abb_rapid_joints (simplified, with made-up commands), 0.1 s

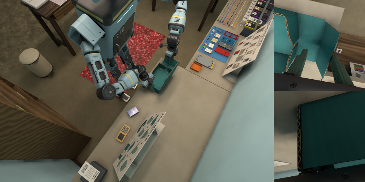R joints 62 38 -96 114 6 -79 97, 433 -161 28, 67 -7 -74, 8 100 -1, 9. L joints 94 32 -111 105 69 -63 76, 432 123 74, 14 -6 -99, 8 100 -5, 50. Torso joints 505. Base. Camera 598 -638 1120, -23 33 -92, 86 52 -3
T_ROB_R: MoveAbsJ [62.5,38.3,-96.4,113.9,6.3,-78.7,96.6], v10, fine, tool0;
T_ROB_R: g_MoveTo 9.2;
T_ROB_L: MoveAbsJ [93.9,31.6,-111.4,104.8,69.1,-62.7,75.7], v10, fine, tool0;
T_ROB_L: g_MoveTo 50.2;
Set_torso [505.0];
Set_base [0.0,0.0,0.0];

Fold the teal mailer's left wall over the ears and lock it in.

T_ROB_R: MoveAbsJ [62.0,37.5,-96.8,112.1,6.2,-78.6,96.8], v100, fine, tool0;
T_ROB_R: g_MoveTo 0.0;
T_ROB_L: MoveAbsJ [93.7,35.4,-112.5,104.7,68.8,-60.4,72.4], v200, fine, tool0;
T_ROB_L: g_MoveTo 49.8;
Set_torso [504.0];
Set_base [0.1,0.0,0.0];
